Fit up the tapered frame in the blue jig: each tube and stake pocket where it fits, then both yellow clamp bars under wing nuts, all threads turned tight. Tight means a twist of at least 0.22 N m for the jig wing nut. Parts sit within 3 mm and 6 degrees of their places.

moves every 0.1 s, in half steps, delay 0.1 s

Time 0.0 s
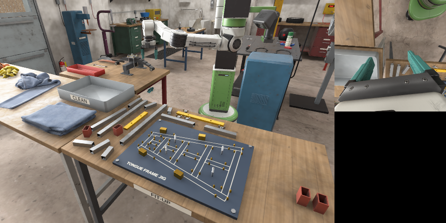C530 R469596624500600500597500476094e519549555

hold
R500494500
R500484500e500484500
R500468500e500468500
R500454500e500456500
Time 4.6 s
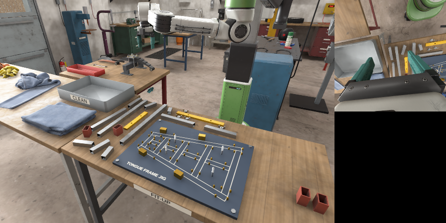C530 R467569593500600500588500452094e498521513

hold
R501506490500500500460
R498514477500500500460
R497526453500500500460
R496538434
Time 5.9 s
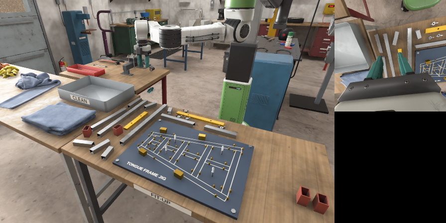C530 R464592552500600500588500452042e505534479

R494554407e540534433
R494554405
R494552405
R496554405
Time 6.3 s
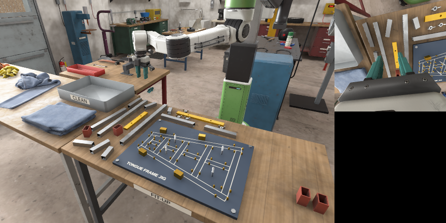C530 R463602535500600500588500452042e513541465

R494552405
R494552405
R494550405
R495550403
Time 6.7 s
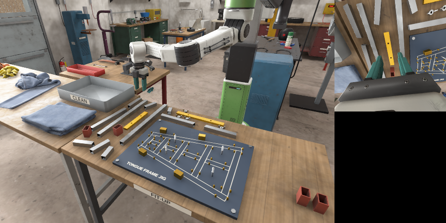C530 R462615513500600500588500452042e523546455

R494546400
R495546403500502500500
R496540407
R495536415
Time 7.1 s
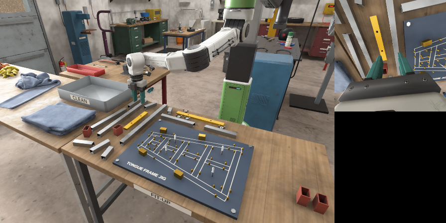C530 R461625493500600500587500451042e531550447

R496534434e522520488
R498532458
R499522481
R500510494
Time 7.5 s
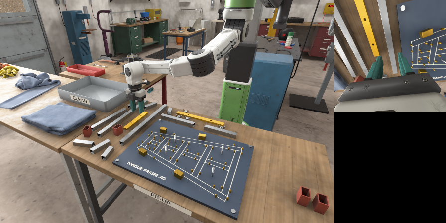C530 R461632481500600500587500451042e536554444

hold
R500500500
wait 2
R504508509
R511518520
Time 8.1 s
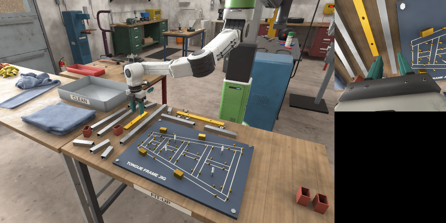C530 R461632480500600500587500451042e536554444

R522536540
R531550553
R534566562
R534574562
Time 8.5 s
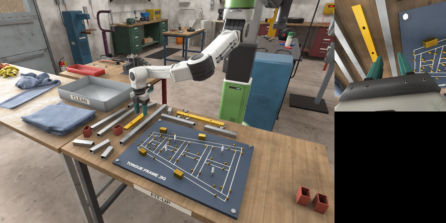C530 R465641489500600500587500451042e536558446

R527574550
R518566530
R508556515
R503544505
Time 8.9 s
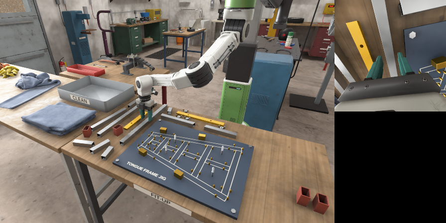C530 R470656498500600500587500451042e536568450

R500524500
R501510498
hold
hold
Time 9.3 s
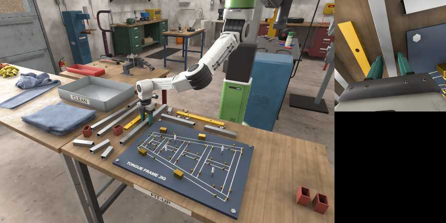C530 R470660498500600500587500451042e536571452

hold
hold
R500498500500500500460
R500498500500500500460
R500498500500500500460
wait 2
R500500500500500500464
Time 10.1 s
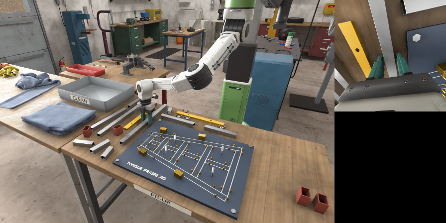C530 R470660498500600500587500451032e536571452

hold
hold
R500498500
R500488500e502500499
R500472500e504492493
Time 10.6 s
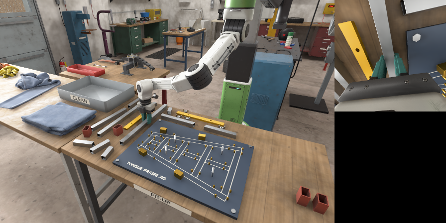C530 R470660498500600500587500451025e536571452

R501440498e503474482
R503416490500496500500
R511406468500486500500
R523416444500476500500
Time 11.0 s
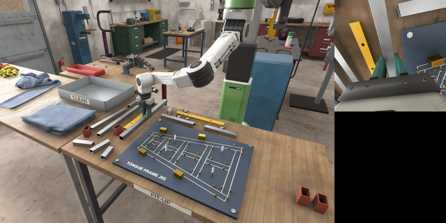C530 R471648496500600500588500453025e537567449

R531446423500470500500
R536476411500466500500
R539492407500462500500
R540496405498462499500
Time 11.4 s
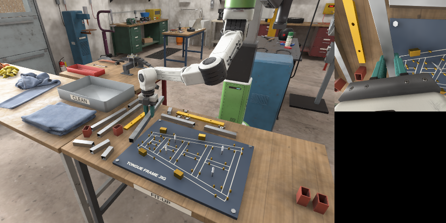C530 R477639480500600500597500474025e548560439

R539496407498462499500e569504472
R538496407500462500500
R539494407500462500500
R540494405500462500500
